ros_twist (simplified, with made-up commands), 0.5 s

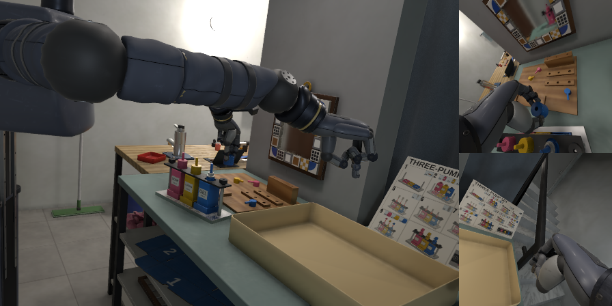R 689 -331 297, 43 1 -90, 90 -1 43, 0, tips 21 44 80, 18 47 124, 6 44 75, -10 40 66, -22 39 60. L 524 188 183, 0 -1 -100, -47 -88 0, 26, tips 15 -27 124, 24 -68 125, 7 -67 125, -10 -41 57, -22 -41 52. Base. Camera 357 -963 456, 14 97 -22, 99 -11 12

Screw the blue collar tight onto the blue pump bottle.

right_twist: {linear: {x: 0.000, y: 0.000, z: 0.000}, angular: {x: 0.00, y: 0.00, z: 0.00}}
right_gripper: {position: 0.000}
right_thumb: {thumb_x: 0.000, thumb_y: 0.000, thumb_z: 0.000}
right_index: {index_x: 0.000, index_y: 0.000, index_z: 0.000}
right_middle: {middle_x: 0.000, middle_y: 0.000, middle_z: 0.000}
right_ring: {ring_x: 0.000, ring_y: 0.000, ring_z: 0.000}
right_little: {little_x: 0.000, little_y: 0.000, little_z: 0.000}
left_twist: {linear: {x: -0.100, y: -0.077, z: 0.083}, angular: {x: 0.00, y: -0.01, z: 0.40}}
left_gripper: {position: 0.011}
left_thumb: {thumb_x: 0.000, thumb_y: 0.000, thumb_z: 0.000}
left_index: {index_x: 0.000, index_y: 0.000, index_z: 0.000}
left_middle: {middle_x: 0.000, middle_y: 0.000, middle_z: 0.000}
left_ring: {ring_x: -0.002, ring_y: -0.002, ring_z: -0.002}
left_little: {little_x: 0.000, little_y: 0.000, little_z: 0.000}
cmd_vel: {linear: {x: 0.000, y: 0.000}, angular: {z: 0.000}}
